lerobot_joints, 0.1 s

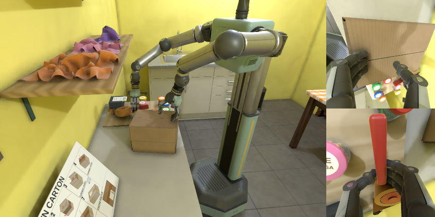R joints 64 49 -92 62 -51 11 34, 601 -364 81, 16 31 -94, 33 88 34, 16, tips 0 -16 144, 23 17 147, 0 17 147, -23 17 147. L joints 99 21 -120 112 -50 -18 -36, 510 32 223, 29 -18 -94, 80 -50 34, 60, tips 0 39 145, 23 -38 147, 0 -38 147, -23 -38 147. Torso joints 920. Base. Camera 870 862 786, -33 -80 -50, -92 38 -1
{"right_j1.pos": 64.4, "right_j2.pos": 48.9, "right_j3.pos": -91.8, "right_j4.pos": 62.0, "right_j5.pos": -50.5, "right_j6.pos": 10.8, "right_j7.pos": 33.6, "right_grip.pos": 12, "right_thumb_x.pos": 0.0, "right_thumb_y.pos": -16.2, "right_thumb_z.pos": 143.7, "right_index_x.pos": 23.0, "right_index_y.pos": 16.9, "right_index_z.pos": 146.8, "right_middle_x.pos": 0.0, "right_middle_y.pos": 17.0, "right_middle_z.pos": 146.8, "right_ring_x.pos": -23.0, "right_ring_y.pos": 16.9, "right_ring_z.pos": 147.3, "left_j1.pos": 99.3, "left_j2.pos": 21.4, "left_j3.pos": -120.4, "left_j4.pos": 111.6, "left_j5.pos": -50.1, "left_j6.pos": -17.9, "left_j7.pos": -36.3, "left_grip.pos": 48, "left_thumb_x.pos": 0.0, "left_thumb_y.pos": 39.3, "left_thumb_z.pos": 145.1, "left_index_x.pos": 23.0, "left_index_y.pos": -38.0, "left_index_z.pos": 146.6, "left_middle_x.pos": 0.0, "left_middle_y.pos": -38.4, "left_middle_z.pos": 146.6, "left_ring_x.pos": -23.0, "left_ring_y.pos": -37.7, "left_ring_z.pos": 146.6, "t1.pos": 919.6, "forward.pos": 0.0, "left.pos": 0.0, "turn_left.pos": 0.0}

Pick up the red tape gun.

{"right_j1.pos": 62.2, "right_j2.pos": 51.2, "right_j3.pos": -88.7, "right_j4.pos": 56.8, "right_j5.pos": -49.9, "right_j6.pos": 25.5, "right_j7.pos": 30.2, "right_grip.pos": 1, "right_thumb_x.pos": 0.0, "right_thumb_y.pos": 12.6, "right_thumb_z.pos": 128.8, "right_index_x.pos": 23.0, "right_index_y.pos": -1.8, "right_index_z.pos": 139.4, "right_middle_x.pos": 0.0, "right_middle_y.pos": -0.6, "right_middle_z.pos": 139.5, "right_ring_x.pos": -23.0, "right_ring_y.pos": -2.6, "right_ring_z.pos": 139.3, "left_j1.pos": 98.6, "left_j2.pos": 21.8, "left_j3.pos": -120.9, "left_j4.pos": 111.5, "left_j5.pos": -49.1, "left_j6.pos": -18.8, "left_j7.pos": -37.1, "left_grip.pos": 50, "left_thumb_x.pos": 0.0, "left_thumb_y.pos": 39.7, "left_thumb_z.pos": 145.7, "left_index_x.pos": 23.0, "left_index_y.pos": -42.1, "left_index_z.pos": 147.2, "left_middle_x.pos": 0.0, "left_middle_y.pos": -41.5, "left_middle_z.pos": 147.4, "left_ring_x.pos": -23.0, "left_ring_y.pos": -40.6, "left_ring_z.pos": 146.6, "t1.pos": 919.2, "forward.pos": 0.0, "left.pos": -0.1, "turn_left.pos": 0.0}
